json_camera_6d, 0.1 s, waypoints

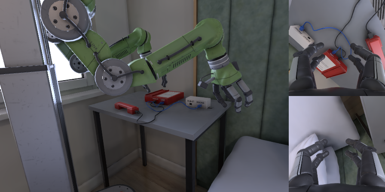R 311 26 561, 47 83 29, -21 -21 95, 46, tips 19 -31 147, 18 31 146, -18 31 147, -18 -31 147. L 59 -49 850, 30 90 31, -95 32 -2, 67, tips 19 42 147, 18 -42 146, -18 -42 147, -18 41 147. Base. Camera 1007, -7 -97 -23
{"right": {"position": [0.311, 0.026, 0.561], "rotation": [-0.854, 0.514, -0.076, -0.213, -0.213, 0.953], "gripper": 0.046, "thumb": [0.019, -0.031, 0.147], "index": [0.018, 0.031, 0.146], "middle": [-0.018, 0.031, 0.147], "ring": [-0.018, -0.031, 0.147]}, "left": {"position": [0.059, -0.049, 0.850], "rotation": [0.115, 0.287, -0.951, -0.946, 0.323, -0.017], "gripper": 0.067, "thumb": [0.019, 0.042, 0.147], "index": [0.018, -0.042, 0.146], "middle": [-0.018, -0.042, 0.147], "ring": [-0.018, 0.041, 0.147]}, "base": [0.000, 0.000, 0.000]}

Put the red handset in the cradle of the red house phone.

{"right": {"position": [0.312, 0.026, 0.561], "rotation": [-0.854, 0.514, -0.076, -0.213, -0.213, 0.954], "gripper": 0.045, "thumb": [0.019, -0.032, 0.147], "index": [0.018, 0.030, 0.146], "middle": [-0.018, 0.030, 0.147], "ring": [-0.018, -0.031, 0.147]}, "left": {"position": [0.000, -0.038, 0.863], "rotation": [0.338, 0.293, -0.894, -0.924, 0.286, -0.255], "gripper": 0.067, "thumb": [0.019, 0.042, 0.147], "index": [0.018, -0.041, 0.146], "middle": [-0.018, -0.042, 0.147], "ring": [-0.018, 0.041, 0.147]}, "base": [0.000, 0.000, -0.001]}
